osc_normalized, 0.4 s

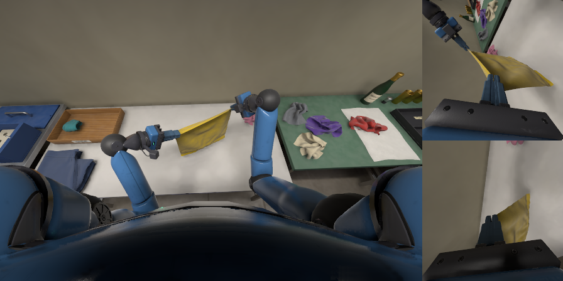R 577 -111 353, 57 35 -74, -64 -39 -67, 2. L 426 149 349, 49 -73 -47, -27 39 -88, 2. Base. Head 0 60. Camera 103 -1 861, 50 0 -87, 0 -100 0

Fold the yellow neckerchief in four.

[-0.001, 0.000, 0.000, 0.000, 0.000, 0.000, 0.93, -0.001, 0.000, 0.000, 0.000, 0.000, 0.000, 0.99, -0.495, 0.067, -0.003, 0.000, 0.000]
